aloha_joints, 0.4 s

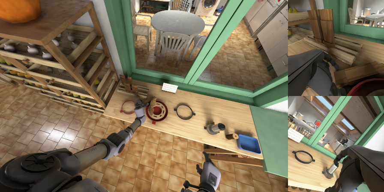R joints -41 -2 135 -13 -30 13, 330 -290 253, 46 -6 -88, 88 -12 47, 46, tips 15 5 125, 24 88 126, 5 44 74, -11 40 66, -27 37 60. L joints 17 -6 40 -59 -31 123, 582 234 15, 44 -25 -86, -40 -91 7, 34, tips 15 -12 124, 23 -80 125, 5 -43 74, -11 -40 66, -27 -38 60. Torso joints 629. Base. Head 28 61. Camera 218 31 925, 43 23 -87, 47 -88 0
[0.303, -0.109, 0.689, -1.036, -0.539, 2.150, 0.36, 0.015, -0.012, 0.124, 0.023, -0.080, 0.125, 0.005, -0.043, 0.074, -0.011, -0.040, 0.066, -0.027, -0.038, 0.060, -0.711, -0.030, 2.354, -0.232, -0.522, 0.229, 0.48, 0.015, 0.005, 0.125, 0.024, 0.088, 0.126, 0.005, 0.044, 0.074, -0.011, 0.040, 0.066, -0.027, 0.037, 0.060, 0.629, 0.000, 0.000, 0.000, 0.489, 1.062]

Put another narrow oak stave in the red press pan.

[0.208, -0.129, 0.974, -0.829, -0.662, 1.844, 0.36, 0.015, -0.013, 0.124, 0.024, -0.080, 0.126, 0.005, -0.043, 0.073, -0.012, -0.040, 0.065, -0.027, -0.038, 0.060, -0.711, -0.032, 2.355, -0.231, -0.521, 0.227, 0.48, 0.015, 0.004, 0.125, 0.024, 0.087, 0.126, 0.005, 0.044, 0.075, -0.011, 0.039, 0.066, -0.027, 0.037, 0.059, 0.629, 0.000, 0.000, 0.000, 0.487, 1.062]
